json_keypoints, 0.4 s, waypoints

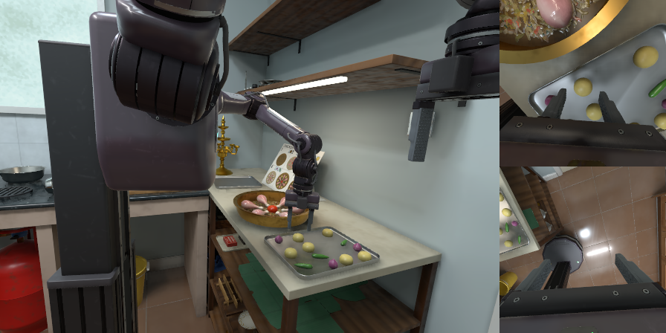R 420 -291 374, 0 0 -100, 0 -100 0, 110. L 439 220 57, -1 0 -100, 94 -34 -1, 56. Base. Camera 120 -542 410, 17 97 -19, 99 -16 5
{"right": {"points": [420.5, -291.5, 493.8, 420.3, -226.5, 373.8, 420.3, -356.5, 373.7]}, "left": {"points": [439.6, 220.6, 176.7, 474.4, 207.7, 56.5, 403.3, 233.2, 56.9]}, "base": [0.0, 0.0, 0.000]}

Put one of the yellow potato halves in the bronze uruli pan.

{"right": {"points": [420.9, -291.4, 493.7, 420.7, -226.3, 373.8, 420.6, -356.3, 373.7]}, "left": {"points": [439.4, 220.0, 139.0, 473.1, 208.2, 19.0, 405.7, 232.4, 19.0]}, "base": [-0.1, 0.2, 0.000]}
